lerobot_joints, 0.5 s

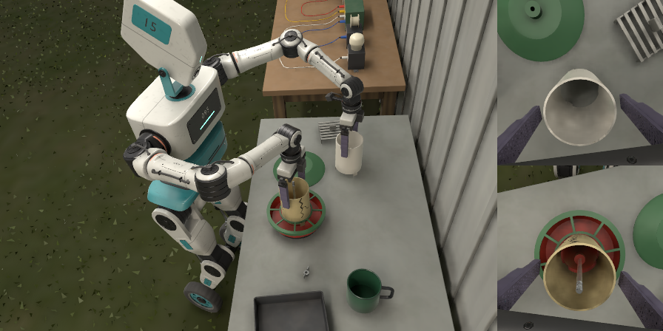R joints 101 14 -103 89 -79 80 -105, 456 -20 933, 0 0 -100, 3 100 0, 128. L joints 102 39 -115 72 105 -77 29, 562 298 905, 0 0 -100, 0 100 0, 128. Torso joints 359. Base. Camera 854 -876 2049, -39 59 -71, 90 42 -14
{"right_j1.pos": 101.2, "right_j2.pos": 14.0, "right_j3.pos": -102.7, "right_j4.pos": 89.1, "right_j5.pos": -78.8, "right_j6.pos": 80.4, "right_j7.pos": -105.1, "right_grip.pos": 100, "left_j1.pos": 102.4, "left_j2.pos": 39.3, "left_j3.pos": -115.5, "left_j4.pos": 72.5, "left_j5.pos": 104.6, "left_j6.pos": -76.6, "left_j7.pos": 29.3, "left_grip.pos": 100, "t1.pos": 359.0, "forward.pos": 0.0, "left.pos": 0.0, "turn_left.pos": 0.0}

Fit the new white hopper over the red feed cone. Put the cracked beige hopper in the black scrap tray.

{"right_j1.pos": 100.7, "right_j2.pos": 14.0, "right_j3.pos": -103.0, "right_j4.pos": 89.1, "right_j5.pos": -79.2, "right_j6.pos": 80.0, "right_j7.pos": -105.1, "right_grip.pos": 77, "left_j1.pos": 102.1, "left_j2.pos": 39.2, "left_j3.pos": -115.6, "left_j4.pos": 72.4, "left_j5.pos": 104.6, "left_j6.pos": -76.2, "left_j7.pos": 29.3, "left_grip.pos": 77, "t1.pos": 359.0, "forward.pos": 0.0, "left.pos": 0.0, "turn_left.pos": 0.0}
